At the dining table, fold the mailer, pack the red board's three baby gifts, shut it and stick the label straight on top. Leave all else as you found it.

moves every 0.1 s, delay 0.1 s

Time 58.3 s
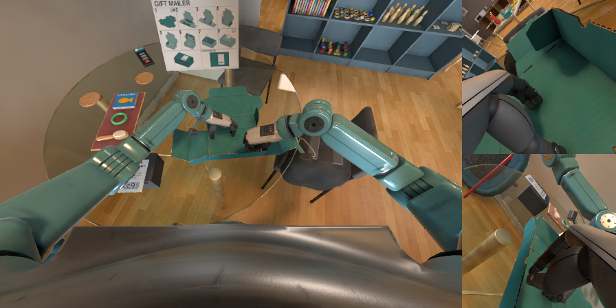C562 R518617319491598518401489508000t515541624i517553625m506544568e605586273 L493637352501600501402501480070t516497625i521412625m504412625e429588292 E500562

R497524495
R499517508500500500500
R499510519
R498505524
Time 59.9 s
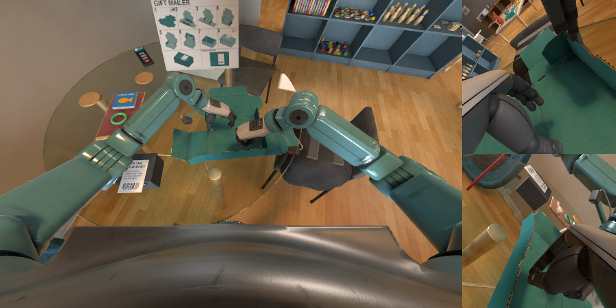C562 R512615330496599512400495508000t515539624i516556625m506544571e593582286 L491621352500600500402500479059t515491625i521417625m504416626e424583294 E500562

R487504534492498497500t500496500i500503500 L484491513503503501500t500489500i500512500m500512500
R490514528494499498500t500493500i499506499 L481496514504504501500t500490500i500512500m500513500
R493521520496499499500t500491500i499509499 L482499513503504500500t500490500i500505500m500506500
R497515510 L489500507502502500500t500495500i500504500m500505500
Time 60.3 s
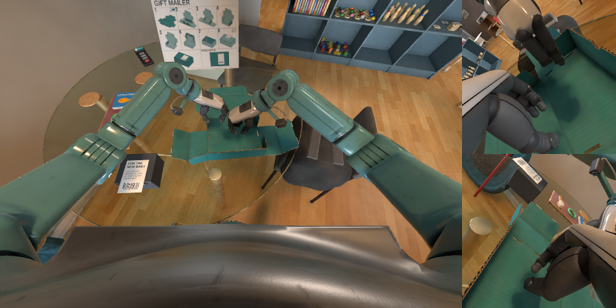C562 R508618342499600500400499505007t515531624i516562625m506543575e581580295 L484617358499600505401500483030t515478625i521433626m504433626e422580296 E500562

R499505503t500495500 Lt501490497i500508498m500505498
Lt500499500i500502500m500502500
R500502500500500500500 L499500500t500496499i500502499m500501499
R500513501 L492500505501501500500t499503501i500497501m500499501
